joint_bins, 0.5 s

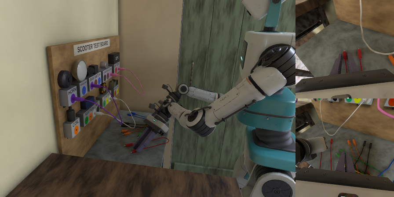R joints 12 13 -19 97 35 -60 -11, 554 -72 810, 55 51 -66, 55 -82 -17, 4. L joints 42 -2 -69 62 -5 -99 109, 543 117 758, 44 57 -69, 79 -61 0, 22. Torso joints 391. Base. Camera 211 958 1320, 31 -89 -33, -94 -33 3

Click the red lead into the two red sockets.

128 128 128 128 128 128 128 14 128 128 128 128 128 128 128 1 128 128 128 128
